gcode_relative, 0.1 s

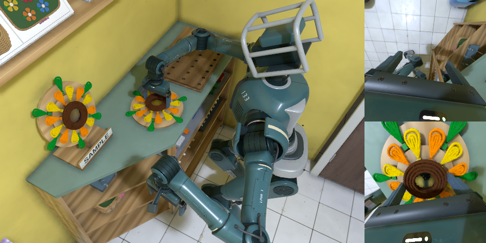R 486 -41 852, 1 1 -100, 98 -22 1, 105. L 308 445 935, 0 -1 -100, 91 -40 0, 110. Base. Camera 192 827 1840, 12 -61 -78, -97 -23 3

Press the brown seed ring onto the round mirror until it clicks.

T1 G91 G1 X0.0 Y0.1 Z-1.6 A0.0 B0.0 C0.0 S94.7
